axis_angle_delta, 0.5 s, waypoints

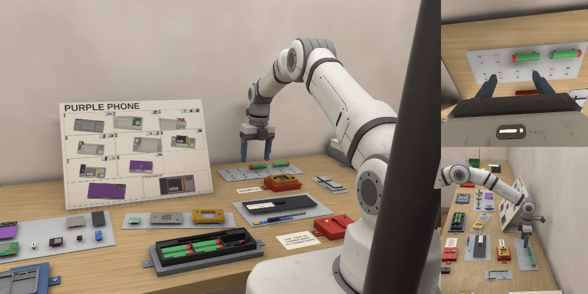R 766 -103 861, 0 1 -100, 2 -100 -1, 78. Camera -317 445 1299, 89 -34 -32, -34 -94 5

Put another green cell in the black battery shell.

position: 3.2 -2.8 -1.5; rotation: -0.44 -0.89 -0.10 0.4
